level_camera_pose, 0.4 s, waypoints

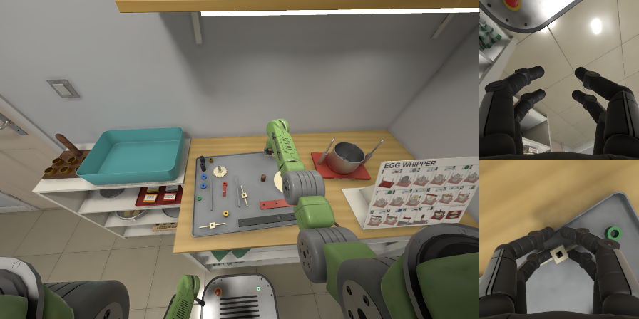R 199 694 632, 15 93 34, 91 0 -41, 7, tips 18 -14 144, 18 10 144, -18 19 146, -18 -19 146. L -261 1072 3, -23 97 -11, -45 -21 -87, 40, tips 18 28 147, 18 -28 147, -18 -28 147, -18 28 147. Base. Camera 1581, 0 77 64, 100 0 0
R550673408515593534591500459007t500500500i500500500m500500500r500500500 L435768251477597489455479413040t500500500i500500500m500500500r500500500 B500500500

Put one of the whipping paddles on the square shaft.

R550666408515593534591500459006i500499499m500492498r500508498 Lr500501500
